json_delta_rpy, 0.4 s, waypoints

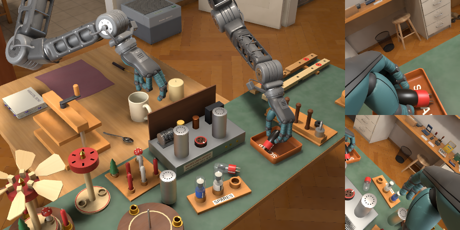R 475 -41 1063, 1 1 -100, 79 61 2, 71, tips 15 4 125, 24 90 125, 6 90 126, -10 40 66. L 521 368 814, 8 -20 -98, -94 -34 0, 28, tips 16 -23 124, 24 -65 125, 6 -67 125, -10 -43 57. Base. Camera 1513 -232 1770, -77 19 -61, 27 96 -4

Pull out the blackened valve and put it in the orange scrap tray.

{"right": {"position": {"x": 0.3, "y": 0.0, "z": 0.3}, "thumb": {"thumb_x": -0.2, "thumb_y": 0.1, "thumb_z": 0.0}, "index": {"index_x": 0.5, "index_y": 0.8, "index_z": -0.2}, "middle": {"middle_x": 0.0, "middle_y": 0.2, "middle_z": 0.0}, "ring": {"ring_x": 0.0, "ring_y": 0.0, "ring_z": 0.1}}, "left": {"position": {"x": -6.6, "y": 17.8, "z": -29.4}, "grip": 0.15, "thumb": {"thumb_x": -1.0, "thumb_y": -5.2, "thumb_z": -1.0}, "index": {"index_x": -0.9, "index_y": 0.9, "index_z": 0.1}, "middle": {"middle_x": 0.0, "middle_y": 3.1, "middle_z": -1.1}, "ring": {"ring_x": 0.0, "ring_y": 1.1, "ring_z": 2.3}}, "base": {"forward": 0.0, "left": -0.1, "turn_left": 0.0}}
